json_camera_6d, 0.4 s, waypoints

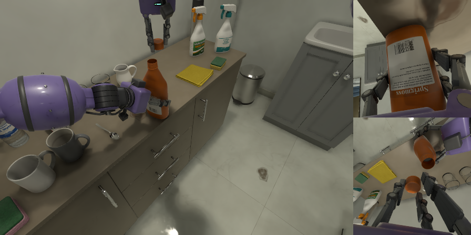R -59 -256 558, -5 42 91, -99 12 -11, 33. L -78 -81 688, 48 -11 87, -82 -43 39, 94. Camera 1318, 0 -68 -73
{"right": {"position": [-0.059, -0.256, 0.558], "rotation": [0.159, 0.901, -0.404, -0.986, 0.123, -0.114], "gripper": 0.033}, "left": {"position": [-0.078, -0.081, 0.688], "rotation": [-0.331, 0.896, 0.295, -0.815, -0.429, 0.389], "gripper": 0.094}}

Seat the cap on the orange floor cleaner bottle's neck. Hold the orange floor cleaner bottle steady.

{"right": {"position": [-0.081, -0.228, 0.533], "rotation": [0.160, 0.898, -0.410, -0.986, 0.122, -0.115], "gripper": 0.000}, "left": {"position": [-0.078, -0.081, 0.688], "rotation": [-0.330, 0.896, 0.295, -0.816, -0.429, 0.389], "gripper": 0.084}}
